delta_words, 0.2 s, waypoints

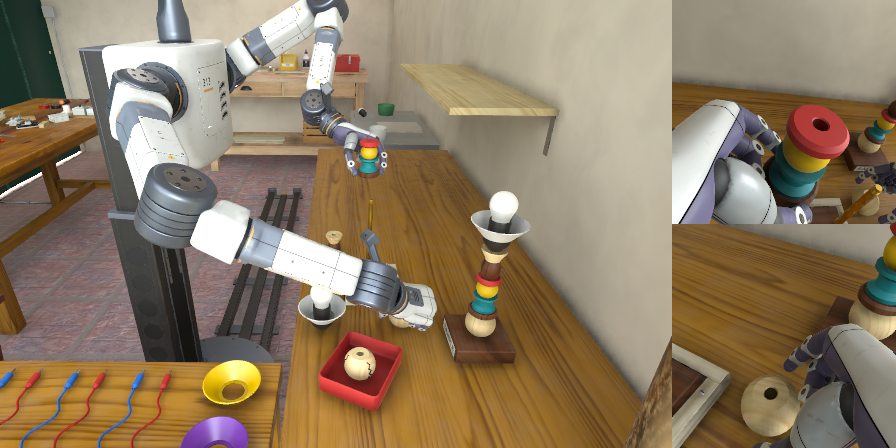R 144 552 709, -9 84 53, 99 0 17, 49, tips 15 3 124, 15 90 126, 7 43 74, -10 40 66, -21 39 59. L 79 339 963, 13 64 -75, -99 0 -17, 30, tips 14 -15 124, 14 -77 125, 7 -45 63, -10 -43 56, -22 -42 51. Base. Camera 588, 0 45 89, 100 -1 0

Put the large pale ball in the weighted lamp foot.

R down 7 away 5 tipaway 0 close 1t500500500i500500500m500500500r500500500l500500500 L right 0 close 15t501478496i503522495m500500500r500500500l500500500 B500500500
